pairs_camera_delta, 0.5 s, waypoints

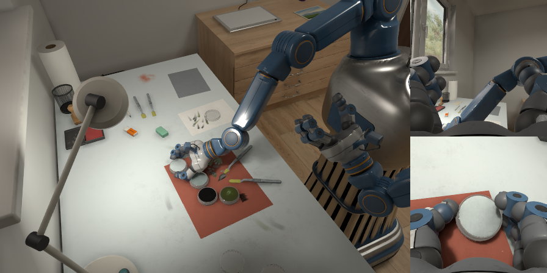R -87 94 997, -83 40 40, -13 -82 55, 46, tips 0 -35 116, 15 28 116, -15 40 118. L 265 -52 671, -54 -84 6, 80 -49 35, 89, tips 0 57 116, 16 -55 118, -15 -56 117. Camera 1557, -5 -72 -69

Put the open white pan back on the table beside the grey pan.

R: position x=+0 y=+0 z=+0 rotation rx=+0.1 ry=+0.0 rz=+0.1 grip=+3 thumb thumb_x=+0 thumb_y=-2 thumb_z=+0 index index_x=+0 index_y=+2 index_z=+0 middle middle_x=+0 middle_y=+1 middle_z=+0 | L: rotation rx=-0.3 ry=-0.5 rz=+0.0 grip=+1 thumb thumb_x=+0 thumb_y=+0 thumb_z=+0 index index_x=+0 index_y=+0 index_z=+0 middle middle_x=+0 middle_y=+0 middle_z=+0
